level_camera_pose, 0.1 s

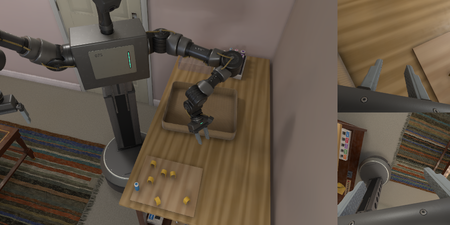R -590 723 575, 0 100 0, -96 0 -29, 110. L 190 1062 742, 31 87 -39, -79 1 -62, 43. Base. Camera 1194, 0 75 66, 100 -1 0
R352681394500600500404500471110 L547766435531587461421501438043 B500500500

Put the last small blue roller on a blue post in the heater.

R353681394 L536766426525587457414500449043
